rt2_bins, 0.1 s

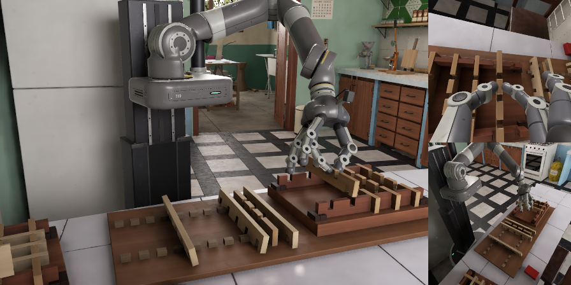R 583 161 126, 53 -30 -80, -27 -95 18, 5, tips 0 -15 175, 30 95 176, 0 13 177, -30 94 176. Base. Camera 1189 -522 415, -83 50 -26, 51 86 0

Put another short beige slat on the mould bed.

0 128 128 128 128 128 128 255 128 128 128 128 128 128 128 128 128 128 128 128 128 128 128
